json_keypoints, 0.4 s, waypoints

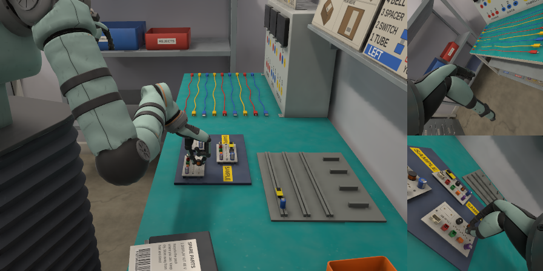R 287 -392 45, 0 0 -100, 36 -93 0, 2, tips 13 28 105, 13 49 106, 5 36 61. L 554 82 256, 0 0 -100, -100 0 0, 81, tips 13 10 103, 18 -89 104, 3 -89 105. Base. Camera -488 -741 511, 83 36 -42, 39 -92 -2
{"right": {"points": [287.1, -392.0, 164.6, 283.5, -382.2, 44.5, 291.4, -402.5, 44.6], "thumb": [12.8, 28.5, 104.9], "index": [13.1, 49.4, 105.9], "middle": [4.9, 36.5, 61.3]}, "left": {"points": [554.6, 82.0, 375.5, 503.9, 82.3, 255.7, 604.5, 82.3, 255.4], "thumb": [12.7, 10.3, 103.3], "index": [17.8, -89.0, 104.3], "middle": [3.4, -89.5, 105.3]}, "base": [0.0, 0.0, 0.000]}

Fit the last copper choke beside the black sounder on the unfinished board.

{"right": {"points": [287.0, -392.9, 161.7, 283.7, -383.7, 41.7, 291.0, -402.3, 41.8], "thumb": [13.0, 30.6, 104.6], "index": [13.4, 47.1, 105.1], "middle": [4.8, 36.3, 61.0]}, "left": {"points": [554.4, 82.1, 375.5, 503.8, 82.2, 255.6, 604.4, 82.3, 255.4]}}
